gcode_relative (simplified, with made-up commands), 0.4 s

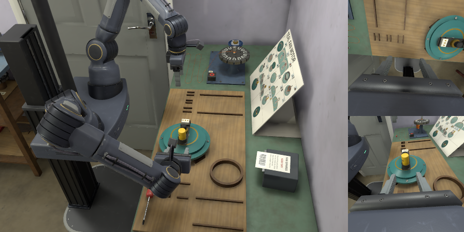R 454 -254 142, 1 91 -42, 100 -1 0, 52. L 417 85 207, 0 -1 -100, 0 -100 1, 70. Base. Camera 605 -986 958, -15 74 -66, 99 15 -6

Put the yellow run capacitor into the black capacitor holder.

T2 G91 G1 X-0.8 Y6.5 Z0.4
